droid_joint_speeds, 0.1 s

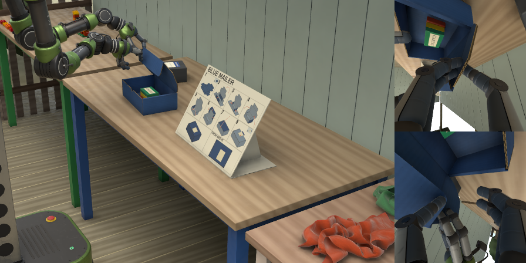R joints -41 4 89 -67 -49 -72, 591 84 167, 65 33 -69, -73 52 -44, 51, tips 0 -33 145, 12 36 147, -12 35 147. L joints 1 8 95 23 -44 -156, 652 114 196, 31 -61 -72, 94 32 13, 0, tips 0 8 144, 12 -3 144, -12 -9 148. Torso joints 735. Base. Camera -510 -2223 995, 48 77 -42, 85 -53 0

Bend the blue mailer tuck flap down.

[0.00, 0.00, 0.00, 0.00, 0.00, 0.00, 0.57, 0.000, -0.017, 0.007, 0.000, 0.000, 0.000, 0.000, 0.000, 0.000, 0.00, 0.00, 0.00, 0.00, 0.00, 0.00, 1.00, 0.000, 0.000, 0.000, 0.000, 0.000, 0.000, 0.000, 0.000, 0.000, 0.000, 0.000, 0.000, 0.00]
